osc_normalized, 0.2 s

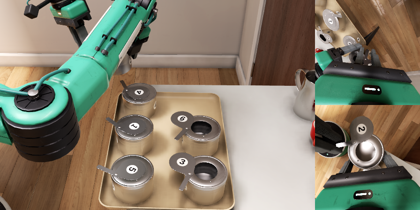R 595 -362 125, 4 42 -90, 100 -9 1, 85. L 535 -309 163, 14 -31 -94, 8 95 -30, 22. Camera 74 -1050 663, 54 56 -63, 72 -69 0

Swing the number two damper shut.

[0.000, 0.000, 0.000, 0.000, 0.000, 0.000, -0.41, 0.006, -0.015, -0.049, 0.004, 0.004, 0.001, 0.77]
